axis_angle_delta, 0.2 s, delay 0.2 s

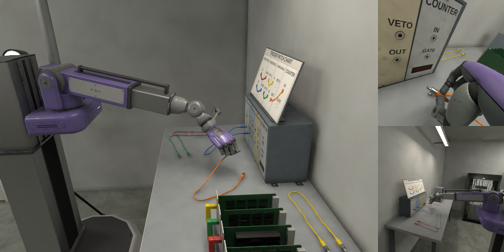R 770 -238 72, 30 6 -95, 56 -82 12, 0, tips 18 38 104, 19 56 103, 7 33 71, -8 28 65, -16 31 56. Base. Camera 628 -1193 589, -2 93 -37, 100 0 -5

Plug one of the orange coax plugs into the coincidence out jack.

position: 2.3 3.0 1.5; rotation: 0.26 -0.30 -0.92 26.4; gripper: 0.0; thumb: 0.3 2.3 -1.9; index: 0.5 -2.1 -1.7; middle: 0.0 0.0 0.0; ring: 0.0 0.0 -0.1; little: 0.0 0.0 0.1
base: 0.0 0.0 0.0
